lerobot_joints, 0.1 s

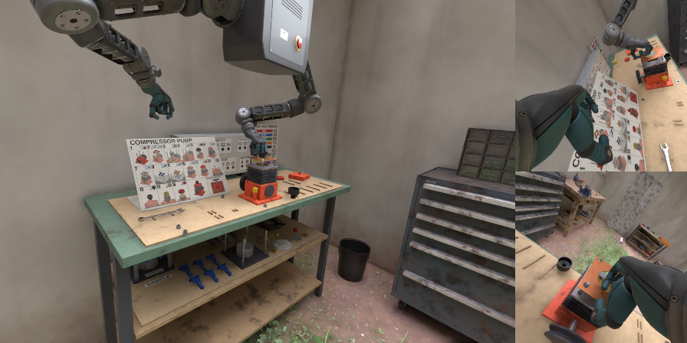R joints -14 47 -37 122 58 -99 -118, 138 -220 197, -2 -1 -100, -97 24 1, 9, tips 18 29 106, 18 62 107, 6 43 69, -10 41 62. L joints 30 70 -56 132 74 -50 -23, 341 160 361, -1 0 -100, -26 97 0, 30, tips 15 -16 107, 16 -78 108, 6 -44 74, -10 -40 66. Torso joints 700. Base. Camera -484 791 425, 51 -83 -24, -84 -53 6
{"right_j1.pos": -13.9, "right_j2.pos": 47.1, "right_j3.pos": -36.7, "right_j4.pos": 121.8, "right_j5.pos": 58.4, "right_j6.pos": -99.0, "right_j7.pos": -118.5, "right_grip.pos": 10, "right_thumb_x.pos": 17.7, "right_thumb_y.pos": 28.7, "right_thumb_z.pos": 106.2, "right_index_x.pos": 17.9, "right_index_y.pos": 62.3, "right_index_z.pos": 107.3, "right_middle_x.pos": 6.2, "right_middle_y.pos": 43.4, "right_middle_z.pos": 69.4, "right_ring_x.pos": -9.8, "right_ring_y.pos": 40.9, "right_ring_z.pos": 61.7, "left_j1.pos": 29.6, "left_j2.pos": 70.2, "left_j3.pos": -55.9, "left_j4.pos": 132.5, "left_j5.pos": 74.4, "left_j6.pos": -49.6, "left_j7.pos": -22.7, "left_grip.pos": 31, "left_thumb_x.pos": 15.4, "left_thumb_y.pos": -16.3, "left_thumb_z.pos": 106.9, "left_index_x.pos": 16.1, "left_index_y.pos": -78.2, "left_index_z.pos": 107.7, "left_middle_x.pos": 6.2, "left_middle_y.pos": -43.8, "left_middle_z.pos": 74.0, "left_ring_x.pos": -10.2, "left_ring_y.pos": -40.0, "left_ring_z.pos": 65.7, "t1.pos": 700.3, "forward.pos": 0.0, "left.pos": 0.0, "turn_left.pos": 0.0}

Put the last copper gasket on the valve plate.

{"right_j1.pos": -13.8, "right_j2.pos": 46.7, "right_j3.pos": -37.2, "right_j4.pos": 120.5, "right_j5.pos": 57.8, "right_j6.pos": -98.0, "right_j7.pos": -119.4, "right_grip.pos": 6, "right_thumb_x.pos": 17.5, "right_thumb_y.pos": 30.2, "right_thumb_z.pos": 105.1, "right_index_x.pos": 18.3, "right_index_y.pos": 58.7, "right_index_z.pos": 105.7, "right_middle_x.pos": 6.3, "right_middle_y.pos": 43.5, "right_middle_z.pos": 68.7, "right_ring_x.pos": -9.7, "right_ring_y.pos": 40.9, "right_ring_z.pos": 61.8, "left_j1.pos": 29.5, "left_j2.pos": 70.2, "left_j3.pos": -55.9, "left_j4.pos": 132.5, "left_j5.pos": 74.4, "left_j6.pos": -49.6, "left_j7.pos": -22.7, "left_grip.pos": 31, "left_thumb_x.pos": 15.0, "left_thumb_y.pos": -16.2, "left_thumb_z.pos": 106.9, "left_index_x.pos": 16.2, "left_index_y.pos": -77.6, "left_index_z.pos": 107.6, "left_middle_x.pos": 6.2, "left_middle_y.pos": -44.0, "left_middle_z.pos": 73.9, "left_ring_x.pos": -10.2, "left_ring_y.pos": -40.4, "left_ring_z.pos": 65.1, "t1.pos": 700.3, "forward.pos": 0.0, "left.pos": -0.1, "turn_left.pos": 0.0}
